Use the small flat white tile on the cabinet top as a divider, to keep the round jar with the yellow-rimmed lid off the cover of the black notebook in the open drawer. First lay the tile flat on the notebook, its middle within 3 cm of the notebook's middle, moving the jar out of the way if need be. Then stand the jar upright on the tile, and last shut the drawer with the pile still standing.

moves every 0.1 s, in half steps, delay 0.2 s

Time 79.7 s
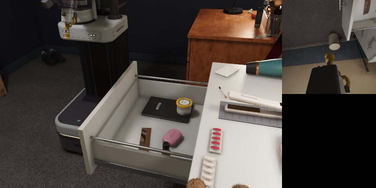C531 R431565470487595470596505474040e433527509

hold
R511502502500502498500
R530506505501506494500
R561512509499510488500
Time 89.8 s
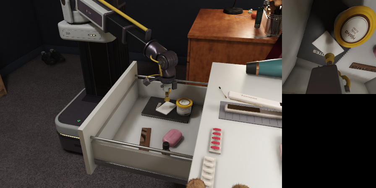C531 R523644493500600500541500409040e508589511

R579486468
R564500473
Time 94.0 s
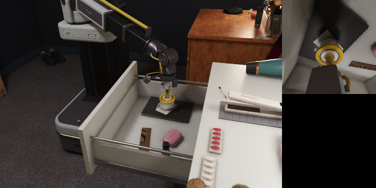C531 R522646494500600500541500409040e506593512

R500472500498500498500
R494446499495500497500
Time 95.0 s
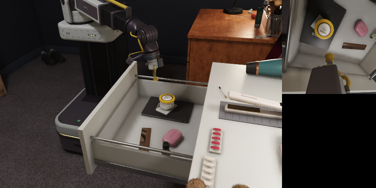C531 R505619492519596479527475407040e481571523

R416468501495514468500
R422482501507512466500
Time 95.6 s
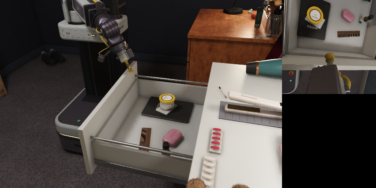C531 R481612493545585474503469405040e449569528

R427502504514510462500
R433510505510508463500
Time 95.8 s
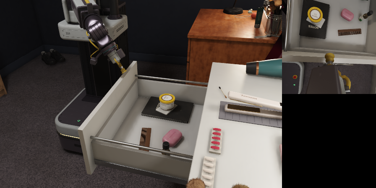C531 R473612493555580476497474404040e440571528

R443522501508508463500
R458542497504506462500
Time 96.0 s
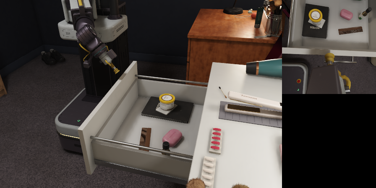C531 R467612493564574477491478403040e431574529

R476566495496502464500
R492574494493500469500
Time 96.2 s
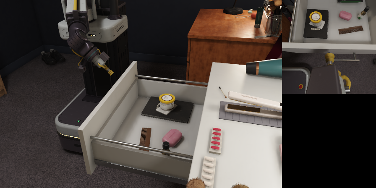C531 R462616493572565477486482403040e424580529

R501564494492500475500
R503540497494500485500
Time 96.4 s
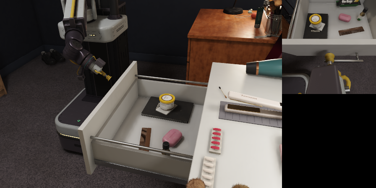C531 R461623493579556475484481403040e420589528

R502520500
R500506500500500498500
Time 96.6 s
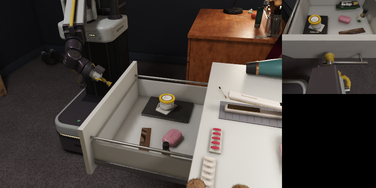C531 R461628492582551474482480404040e419595528

hold
hold
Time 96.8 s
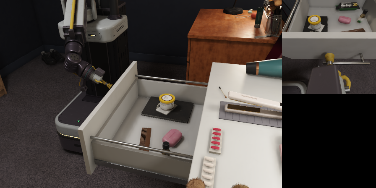C531 R461629492583550474482480404040e419596528

R512498497
R523498493
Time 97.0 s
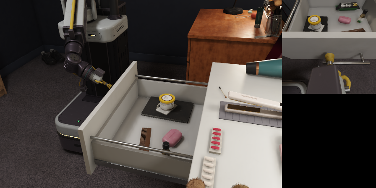C531 R461629492583550474482480404040e419596528

R533500490
R535500490
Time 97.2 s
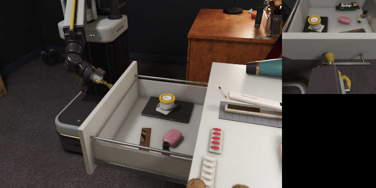C531 R463628492583550474482480404040e421596528

R539500489
R542500486
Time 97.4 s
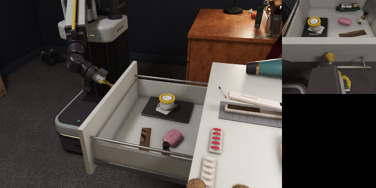C531 R467629491583550474482480404040e423596527

R555498481
R575500477
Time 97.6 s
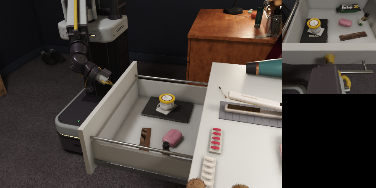C531 R470629490583550474482480404040e426596525

R594502470
R607502467
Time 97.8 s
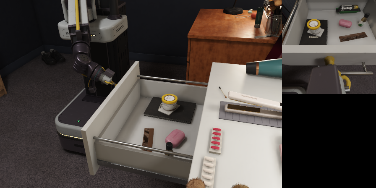C531 R476628487583550474482480404040e431596523

R615500465
R617500465
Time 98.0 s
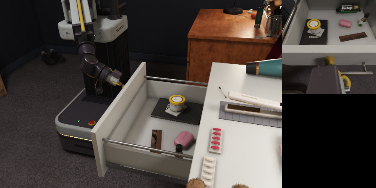C531 R485628485583550474482480404040e439597520

R615500463
R615500463
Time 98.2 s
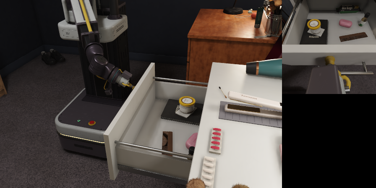C531 R496628482583550474482480404040e448597516

R615502463
R615502463
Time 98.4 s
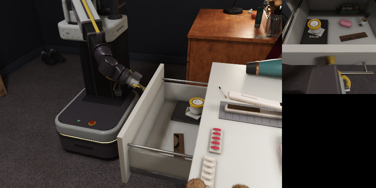C531 R506628478583550474482480404040e457597513

R615502463
R617500463
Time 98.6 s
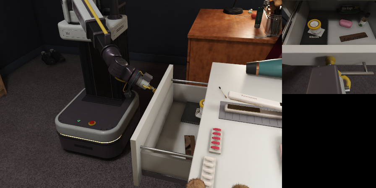C531 R517628475583550474482480404040e466598509

R615500465
R613502466
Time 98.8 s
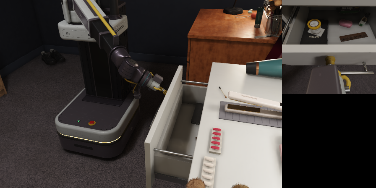C531 R527628471583550474482480404040e476598505

R607502467
R598500469
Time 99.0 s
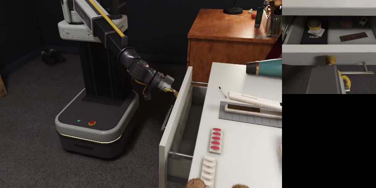C531 R538628468583550474482480404040e485598501

R581500475
R561500482
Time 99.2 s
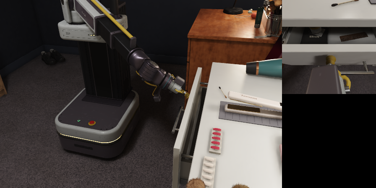C531 R547628465583550474482480404040e494599498

R544500488
R537500490
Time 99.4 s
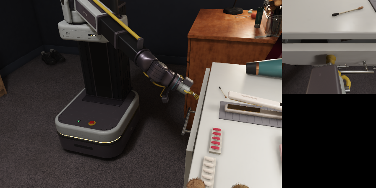C531 R553628463583550474482480404040e499599496

R531500491
R526502490
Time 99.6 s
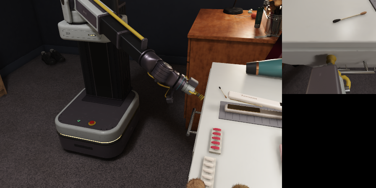C531 R557628463583550474482480404040e503599495

R515500494
hold
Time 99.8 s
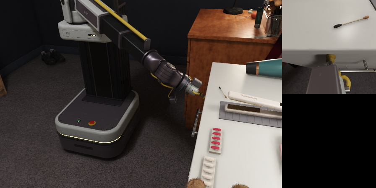C531 R559629462583550474482480404040e505599494

hold
hold
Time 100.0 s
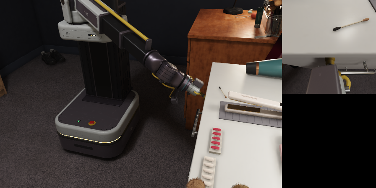C531 R560628461583550474482480404040e506599494

R504500499
hold
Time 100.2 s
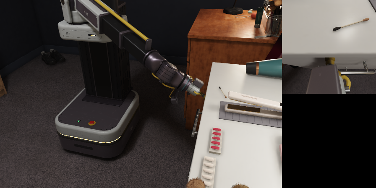C531 R560628461583550474482480404040e505599494

hold
R485498506
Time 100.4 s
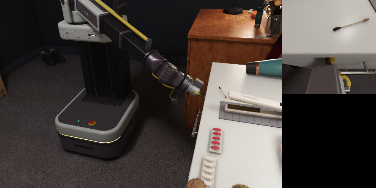C531 R560628461583550474482480404040e506599493

R464496512500500502500
R445488519502500510500
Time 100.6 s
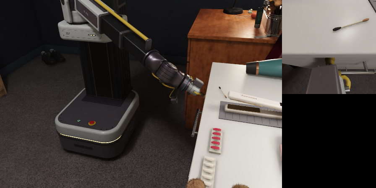C531 R559628461583550474482480404040e505599494

R437478521506500519500
R440470518511500530500
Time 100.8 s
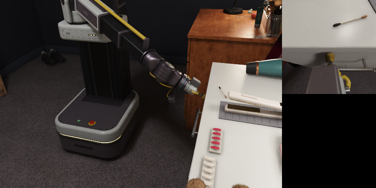C531 R554627463582551475483480404040e501597496

R446468516513500538500
R452468515511500540500
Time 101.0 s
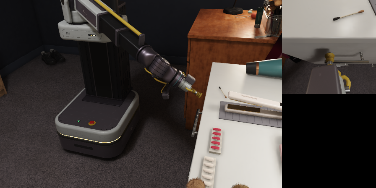C531 R548625465577559476484481403040e497591497

R454466515511500539500
R461472511510500533500
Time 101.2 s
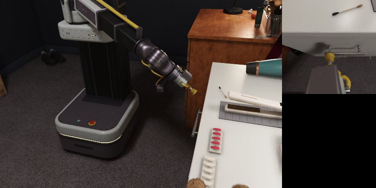C531 R544622467568570479487483402040e497584497

R471480509508500525500
R485490506505500513500
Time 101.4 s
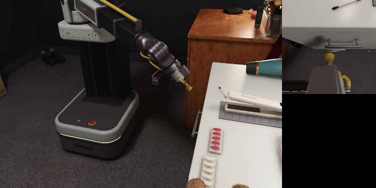C531 R540619468560578481489485402040e497578497

hold
R500500500
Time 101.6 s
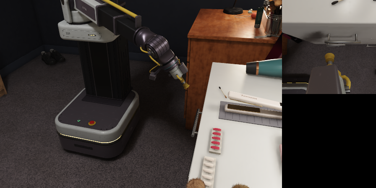C531 R538617468555582483489486402040e497575497

hold
hold
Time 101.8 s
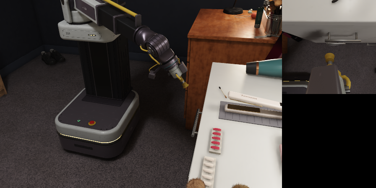C531 R538617468555582483489487401040e497575497

hold
hold
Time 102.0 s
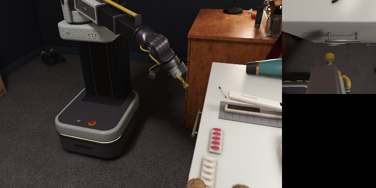C531 R538617468555582483489487401040e497575497

hold
hold
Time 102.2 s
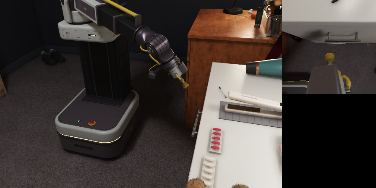C531 R538617468555582483489487401040e497575497

hold
hold
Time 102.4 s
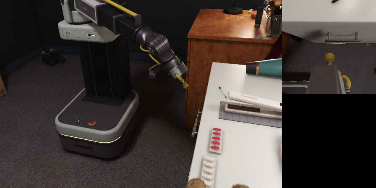C531 R538617468555582483489487401040e497575497

done
